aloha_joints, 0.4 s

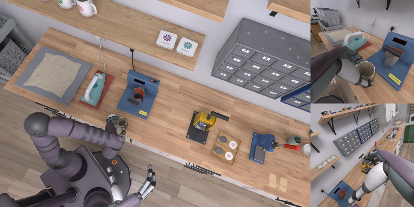R joints -60 -24 9 98 -55 82 112, 351 -117 656, 53 63 -57, 77 -63 1, 114, tips 15 -24 137, 21 109 141, 4 109 141, -13 110 136, -28 111 118. L joints -21 14 13 127 107 -79 0, 457 148 156, 60 5 -80, 9 -100 1, 60, tips 20 -8 144, 22 -84 142, 3 -83 143, -13 -97 136, -27 -100 121. Torso joints 550. Camera 380 -126 1302, 28 20 -94, 76 -64 9
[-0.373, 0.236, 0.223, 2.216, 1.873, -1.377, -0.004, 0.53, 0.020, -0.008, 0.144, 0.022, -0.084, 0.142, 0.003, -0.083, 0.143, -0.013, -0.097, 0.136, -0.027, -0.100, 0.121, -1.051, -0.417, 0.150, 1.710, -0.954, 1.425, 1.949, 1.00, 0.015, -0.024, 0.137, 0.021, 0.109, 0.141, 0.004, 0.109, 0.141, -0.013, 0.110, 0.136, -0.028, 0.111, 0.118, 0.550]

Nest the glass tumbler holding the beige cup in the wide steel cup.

[-0.308, 0.230, 0.145, 2.234, 1.940, -1.460, 0.136, 0.40, 0.021, -0.040, 0.140, 0.021, -0.068, 0.141, 0.004, -0.069, 0.140, -0.012, -0.096, 0.136, -0.027, -0.099, 0.121, -1.051, -0.417, 0.150, 1.710, -0.954, 1.425, 1.949, 1.00, 0.015, -0.024, 0.137, 0.021, 0.109, 0.141, 0.004, 0.109, 0.141, -0.013, 0.110, 0.136, -0.028, 0.111, 0.118, 0.550]
